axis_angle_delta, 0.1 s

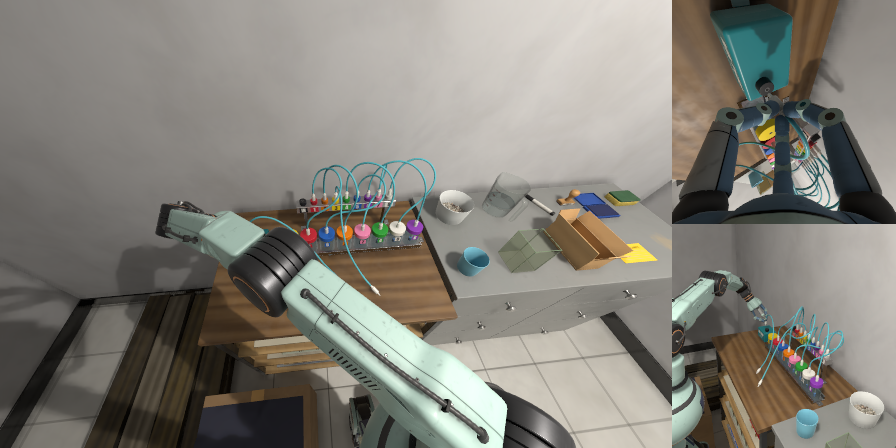R 564 444 943, 51 -36 -79, 64 -46 62, 6, tips 0 -15 146, 9 2 144, -9 2 145. Base. Head -6 50. Camera 47 202 1552, 64 -7 -77, -11 -99 0

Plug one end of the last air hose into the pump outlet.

position: 0.1 -0.1 -0.4; rotation: -0.54 -0.84 0.00 1.1; gripper: 0.0; thumb: 0.0 0.1 0.0; index: -1.2 -0.2 -0.6; middle: 1.2 -0.3 -0.6
base: 0.0 0.0 0.0
